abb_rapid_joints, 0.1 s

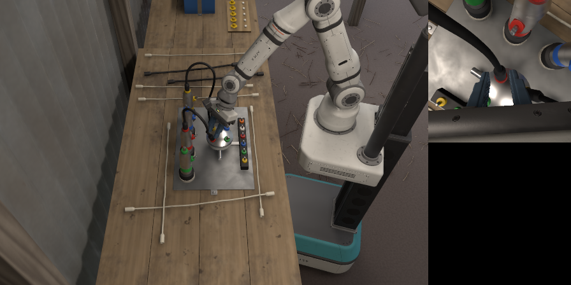R joints -23 20 127 -144 -17 114, 492 220 967, 24 28 -93, 82 -57 4, 28. Torso joints 531. Base. Camera 228 1122 2057, 18 -61 -77, -96 -28 0
MoveAbsJ [-22.5,20.2,126.5,-144.1,-16.7,113.9], vmax, fine, tool0;
g_MoveTo 28.1;
Set_torso [531.2];
Set_base [0.0,0.0,0.0];

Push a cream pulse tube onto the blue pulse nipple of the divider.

MoveAbsJ [-22.5,12.0,131.3,-138.8,-15.3,112.8], vmax, fine, tool0;
g_MoveTo 32.5;
Set_base [0.2,0.0,0.0];
